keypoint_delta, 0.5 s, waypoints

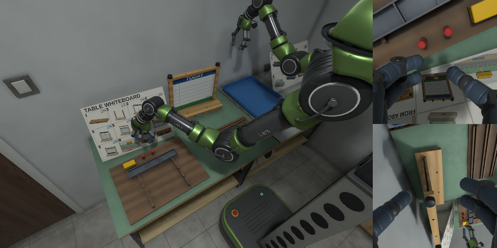R 299 474 1065, -18 96 -22, 43 -12 -89, 59, tips 0 -38 145, 12 38 146, -12 38 146. L -202 746 584, 1 100 0, -100 1 -2, 28, tips 0 23 145, 12 -22 146, -12 -22 147. Base. Camera 874, 1 73 68, 100 -1 0

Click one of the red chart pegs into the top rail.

R500500500498501504501499496t500500500i500500500m500500500 L479532465498499501498500500t500500500i500500500m500500500 B500500500
